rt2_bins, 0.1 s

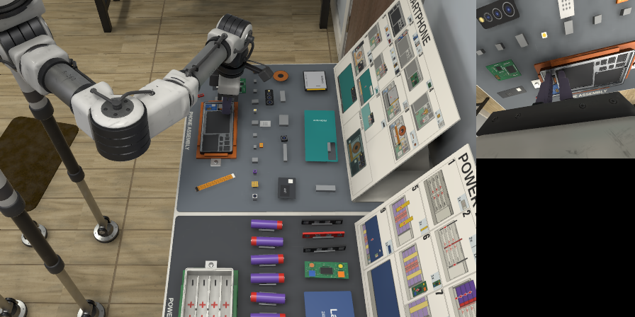R 643 41 27, -13 0 -99, -3 -100 1, 13. Base. Camera 705 -830 936, -3 61 -79, 100 0 -4

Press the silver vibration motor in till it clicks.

0 128 128 126 128 128 128 225 128 128 128
